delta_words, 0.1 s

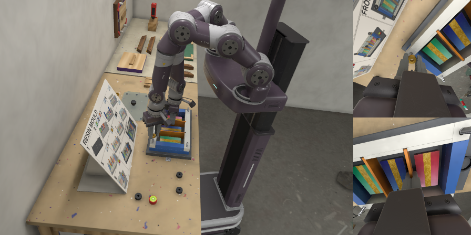R 71 868 1057, 0 100 0, 4 0 100, 5. L -14 815 890, -1 100 0, 89 0 46, 21. Base. Camera 922, 7 62 78, 99 -11 0

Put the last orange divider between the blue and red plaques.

R left 1 down 6 close 5 L close 21 B500500500
